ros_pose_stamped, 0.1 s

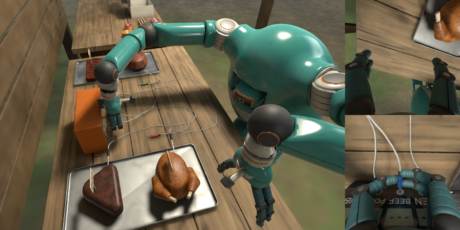R 617 -184 39, 4 -1 -100, 20 98 0, 3, tips 0 -15 129, 12 4 131, -12 5 131. L 450 288 140, 0 0 -100, 0 -100 0, 126, tips 0 75 145, 12 -74 147, -12 -74 147. Base. Camera 716 423 641, -36 -63 -69, -86 51 -1
right_pose: {position: {x: 0.6170, y: -0.1842, z: 0.0387}, orientation: {x: 0.102, y: 0.995, z: -0.003, w: 0.023}}
right_gripper: {position: 0.0030}
right_thumb: {thumb_x: 0.0000, thumb_y: -0.0154, thumb_z: 0.1293}
right_index: {index_x: 0.0115, index_y: 0.0041, index_z: 0.1306}
right_middle: {middle_x: -0.0115, middle_y: 0.0052, middle_z: 0.1313}
left_pose: {position: {x: 0.4496, y: 0.2877, z: 0.1397}, orientation: {x: 1.000, y: 0.000, z: 0.000, w: 0.000}}
left_gripper: {position: 0.1261}
left_thumb: {thumb_x: 0.0000, thumb_y: 0.0751, thumb_z: 0.1454}
left_index: {index_x: 0.0115, index_y: -0.0740, index_z: 0.1465}
left_middle: {middle_x: -0.0115, middle_y: -0.0740, middle_z: 0.1465}
base: {forward: 0.0000, left: 0.0000, turn_left: 0.000}

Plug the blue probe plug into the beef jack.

right_pose: {position: {x: 0.6221, y: -0.1852, z: 0.0387}, orientation: {x: 0.102, y: 0.995, z: -0.003, w: 0.024}}
right_gripper: {position: 0.0000}
right_thumb: {thumb_x: 0.0000, thumb_y: -0.0003, thumb_z: 0.1203}
right_index: {index_x: 0.0115, index_y: -0.0088, index_z: 0.1223}
right_middle: {middle_x: -0.0115, middle_y: -0.0079, middle_z: 0.1232}
left_pose: {position: {x: 0.4495, y: 0.2876, z: 0.1397}, orientation: {x: 1.000, y: 0.000, z: 0.000, w: 0.000}}
base: {forward: 0.0001, left: 0.0000, turn_left: 0.000}
